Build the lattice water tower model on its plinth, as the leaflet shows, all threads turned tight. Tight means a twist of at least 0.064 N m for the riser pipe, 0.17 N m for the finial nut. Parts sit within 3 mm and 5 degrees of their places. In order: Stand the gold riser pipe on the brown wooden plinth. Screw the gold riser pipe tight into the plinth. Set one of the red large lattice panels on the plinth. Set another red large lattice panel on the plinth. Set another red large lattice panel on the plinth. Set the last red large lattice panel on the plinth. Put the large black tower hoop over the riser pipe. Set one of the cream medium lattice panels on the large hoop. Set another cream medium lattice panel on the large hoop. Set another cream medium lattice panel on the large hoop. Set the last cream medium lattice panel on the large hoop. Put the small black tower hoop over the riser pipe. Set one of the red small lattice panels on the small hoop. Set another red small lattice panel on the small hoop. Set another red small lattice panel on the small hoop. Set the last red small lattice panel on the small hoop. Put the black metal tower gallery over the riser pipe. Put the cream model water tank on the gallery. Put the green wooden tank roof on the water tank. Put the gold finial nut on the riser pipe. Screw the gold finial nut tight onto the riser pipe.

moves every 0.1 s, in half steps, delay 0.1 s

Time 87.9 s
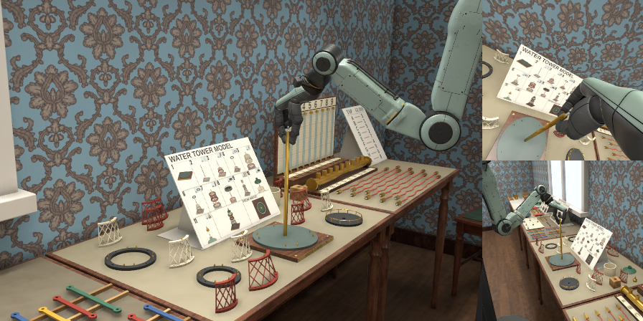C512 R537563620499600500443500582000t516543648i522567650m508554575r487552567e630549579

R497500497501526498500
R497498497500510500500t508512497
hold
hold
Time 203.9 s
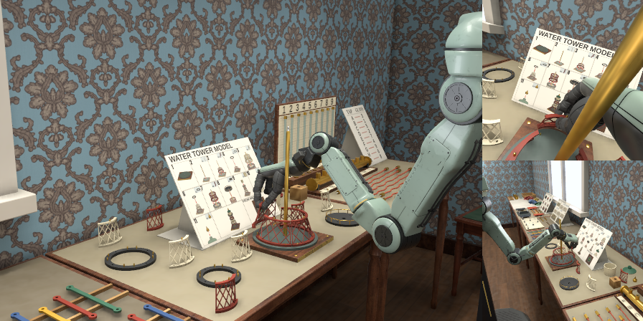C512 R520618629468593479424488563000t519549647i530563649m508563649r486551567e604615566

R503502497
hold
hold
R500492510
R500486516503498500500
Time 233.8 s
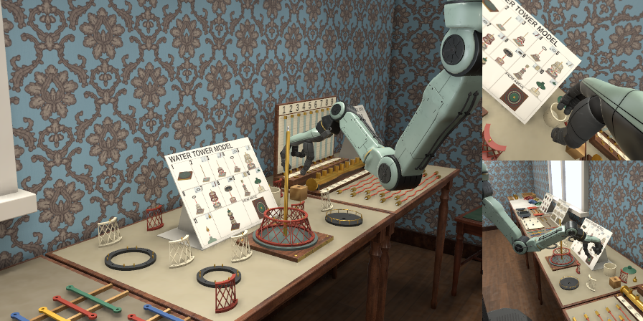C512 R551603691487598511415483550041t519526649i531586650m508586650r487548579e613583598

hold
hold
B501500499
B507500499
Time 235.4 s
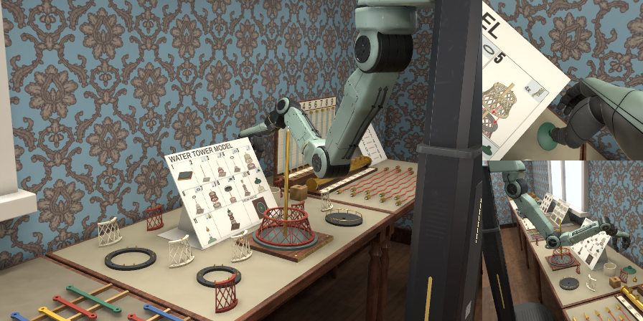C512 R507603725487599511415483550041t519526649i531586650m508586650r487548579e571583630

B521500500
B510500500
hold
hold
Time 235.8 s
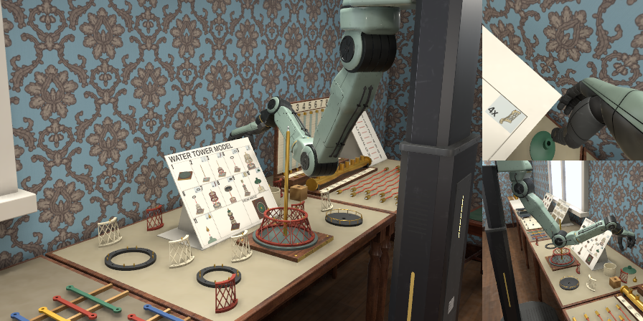C512 R501603729487599511415483550041t519526649i531586650m508586650r487548579e563583636

hold
hold
R500520510497498497500
R505538519495494493500
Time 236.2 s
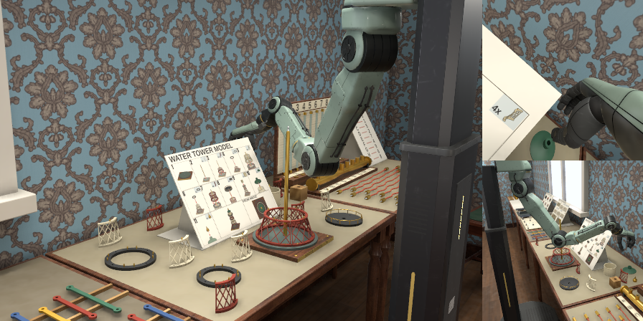C512 R501603729487599511415483550041t519526649i531586650m508586650r487548579e563583636

R509556528493490489500
R508572535492490488500
R508578535490490487500
R507574529492490488500
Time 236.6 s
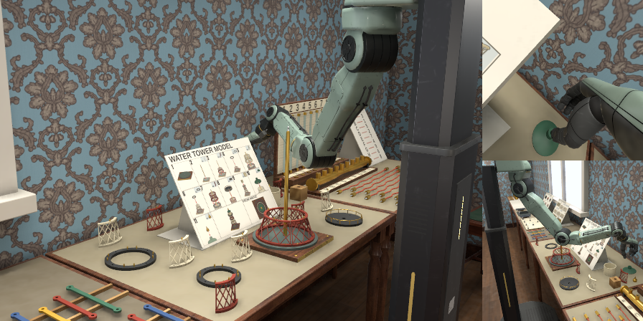C512 R503618736494600503411494545041t519526649i531586650m508586650r487548579e562578643

R507558521496494492500
R506538512
R503518505501500498500
hold
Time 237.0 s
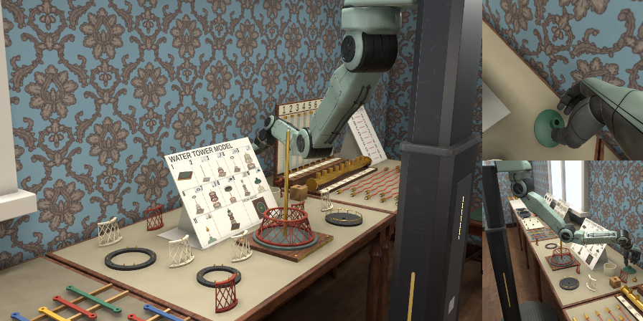C512 R505629739500600499409500541041t519526649i531586650m508586650r487548579e561572650

R499500502
hold
hold
R500498500
R501496498
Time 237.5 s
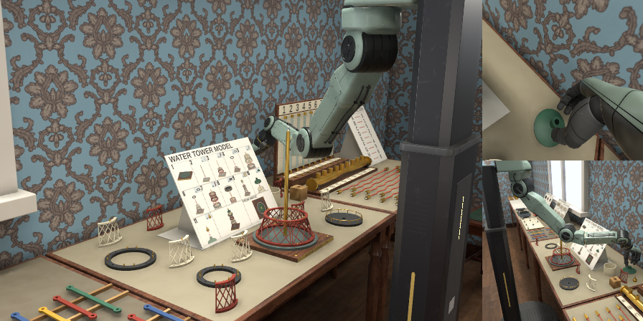C512 R505629740500600500409500541041t519526649i531586650m508586650r487548579e561572650

hold
hold
hold
R500512500
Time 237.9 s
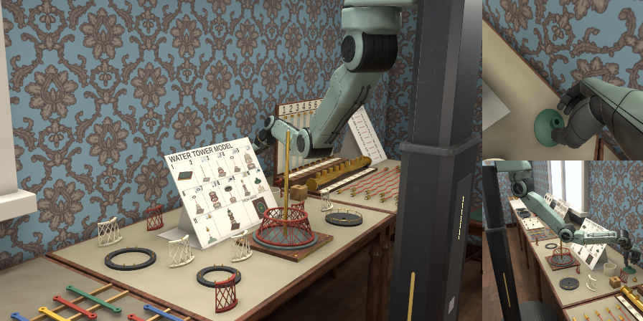C512 R505629739500600500409500541041t519526649i531586650m508586650r487548579e561572650

R499524502501502498500
R500528500
R500524500
R500514500
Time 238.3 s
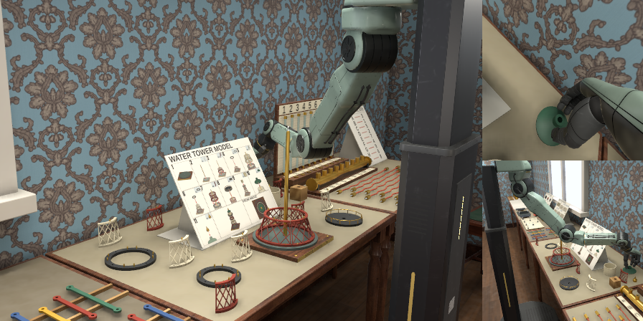C512 R505634740501600500409500542041t519526649i531586650m508586650r487548579e561572650

hold
R500500500
hold
Rt500503500i500497500m500498500
Rt500506500i500494500m500494500
Ri500494500
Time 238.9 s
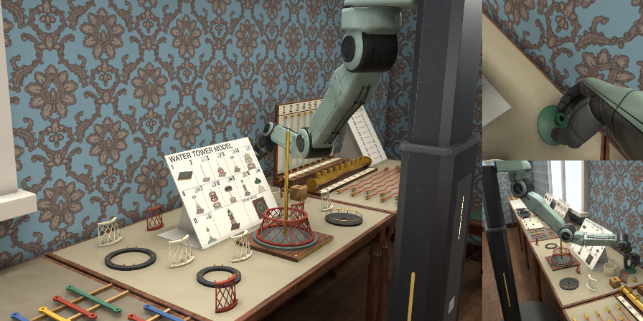C512 R505635740501600500409500542040t519526649i531586650m508586650r487548579e561572650

Rt500504500i500494500m500494500
Rt500504500i500494500m500494500
Ri500494500m500494500
Rt500504500i500493500m500494500
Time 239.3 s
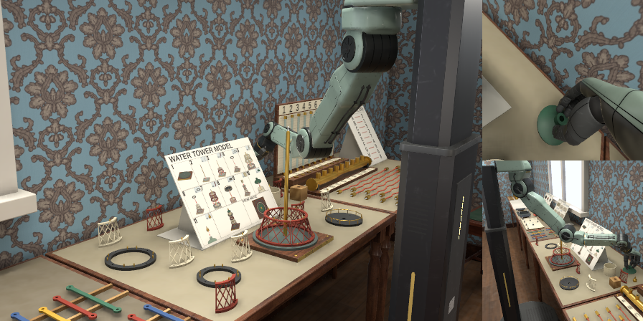C512 R505635740501600500409500542026t519532649i531578650m508578650r487548579e561572650

Rt500504500i500493500m500494500
Rt500501500i499493499m500494499
Rt500499500i499499499m500493499
Rt501507498i499496498m500497498
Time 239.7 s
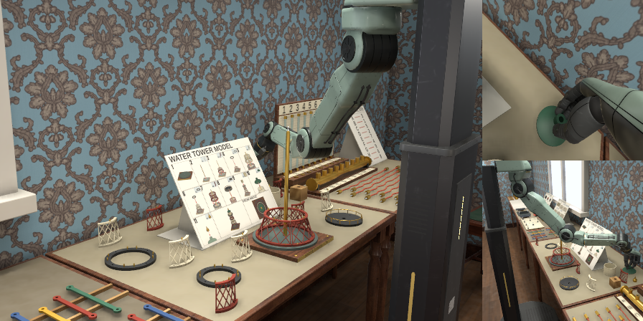C512 R505635740500600501409500542019t519534649i531571651m508573651r487548579e561572650

Rt501515497i499495499m500497498r500500497
Rt502520495i499493498m500495497r500500496
R500500500t501516496i499494498
R500498500t501512497i499494498m499495498r500500496
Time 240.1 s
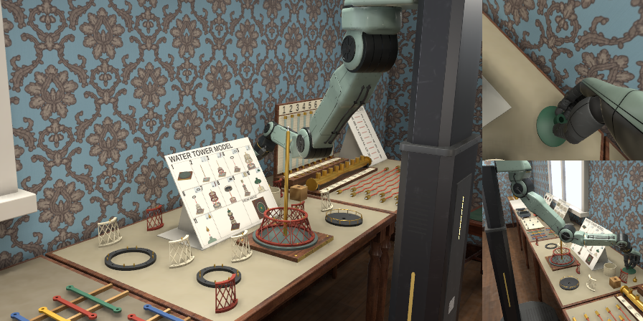C512 R505635740500600501409500542017t519535649i531570650m508572650r487548577e561572650

R500484500
R500470500r500500497
R500464500m500495498r500501497
R500470500
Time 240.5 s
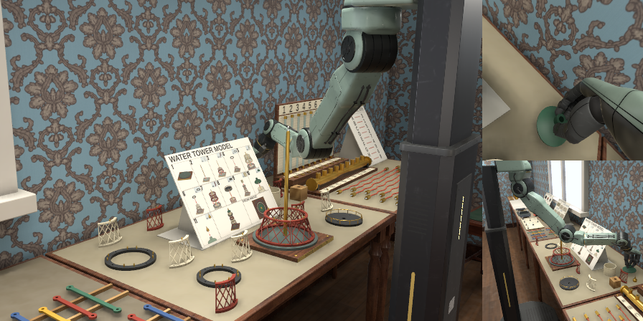C512 R505632740500600501409500542016t519536649i531570650m508572650r487548573e561572649

R500482500r500501497
hold
Rr500501498
hold
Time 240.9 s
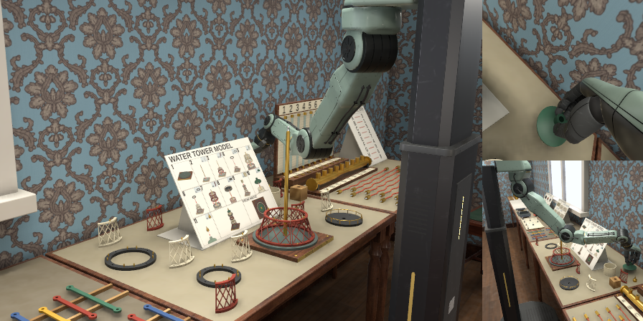C512 R505628740501600500409500542016t519536649i531570650m508572650r487549569e561572649

R500496500
R498480499r500502499
R498458499
R496436499
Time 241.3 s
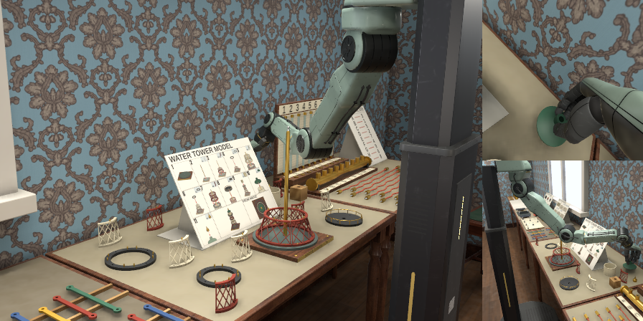C512 R505626740501600500409500542016t519536649i531570650m508572650r487551568e561572649

R493418497
R488404493t502513497m500494498
R483398489t503515496i498492497m500493497
R476396486t503516495
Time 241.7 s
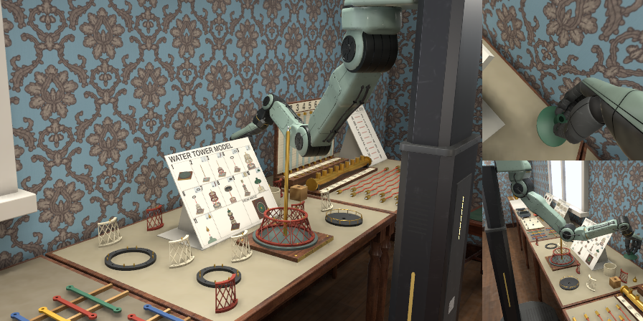C512 R503606739500600501409500542016t519536649i531570650m508572650r487552567e559571651

R473396483
R469398481
R465400477t502515496
R461402471
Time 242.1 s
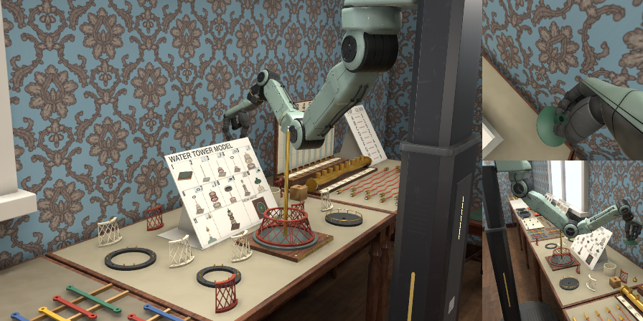C512 R497583735500600501409500542016t519536648i531570650m508572650r487552567e555565654

R458404469
R455406466501500498500
R452410461507500498500
R450414457512502494500
